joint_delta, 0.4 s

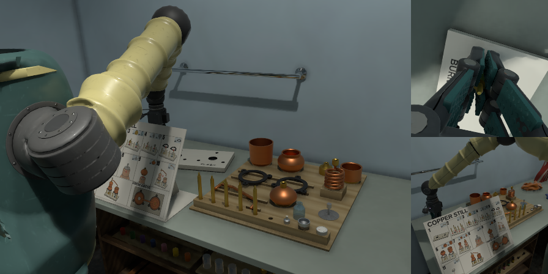R joints 114 -16 41 71 -39 -54 -51, 766 272 853, 0 0 -100, 95 33 -1, 3. Torso joints 619. Camera -267 -781 1397, 74 58 -34, 60 -80 -6

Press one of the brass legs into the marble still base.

R498499499497501499498524 T501
